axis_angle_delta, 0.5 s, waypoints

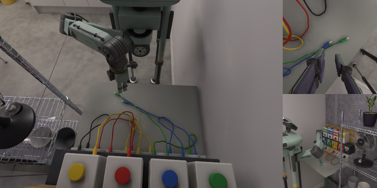R 513 -78 172, 4 -7 -100, -84 -54 0, 22. Base. Camera 864 55 802, -45 -4 -89, -6 100 -2

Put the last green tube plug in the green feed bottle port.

position: -2.6 -3.3 -5.1; rotation: 0.00 0.01 -1.00 32.9
